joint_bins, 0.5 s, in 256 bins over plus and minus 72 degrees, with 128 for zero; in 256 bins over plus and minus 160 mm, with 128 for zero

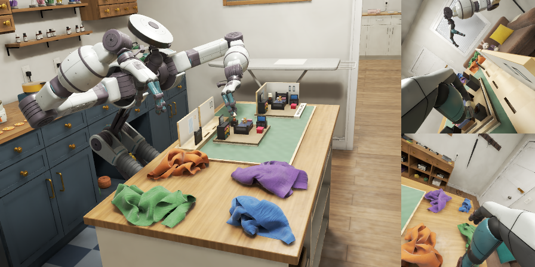R joints 133 99 -60 116 -97 93 -145, 523 -605 300, 1 1 -100, 93 -36 1, 119, tips 21 -14 152, 30 130 154, 6 130 155. L joints 147 55 -115 132 80 -16 -5, 598 -3 97, 34 -33 -88, -4 93 -36, 5, tips 21 -41 153, 24 -77 155, 9 -56 78. Torso joints 276. Base. Camera 1311 -1730 670, -44 83 -34, 90 44 -7

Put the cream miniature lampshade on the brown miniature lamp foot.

128 128 128 128 128 128 128 255 128 128 128 128 128 128 128 128 128 134 116 129 116 170 106 109 0 128 128 128 128 128 128 128 128 128 128 128 128 128
